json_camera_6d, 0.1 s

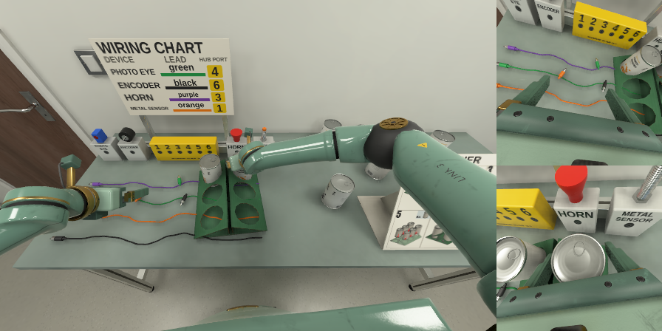R -26 -15 688, -21 2 98, 94 -25 21, 93. L -348 74 509, 0 -1 100, 100 0 0, 106. Base. Camera 1448, 0 -66 -75
{"right": {"position": [-0.026, -0.015, 0.688], "rotation": [-0.247, -0.968, -0.034, 0.945, -0.248, 0.213], "gripper": 0.093}, "left": {"position": [-0.348, 0.074, 0.509], "rotation": [0.001, -1.000, -0.013, 1.000, 0.001, -0.002], "gripper": 0.106}, "base": [0.000, 0.000, 0.000]}

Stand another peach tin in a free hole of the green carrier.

{"right": {"position": [-0.026, -0.015, 0.686], "rotation": [-0.247, -0.968, -0.033, 0.945, -0.249, 0.213], "gripper": 0.093}, "left": {"position": [-0.348, 0.073, 0.509], "rotation": [0.001, -1.000, -0.013, 1.000, 0.001, -0.002], "gripper": 0.106}, "base": [0.000, 0.000, 0.000]}
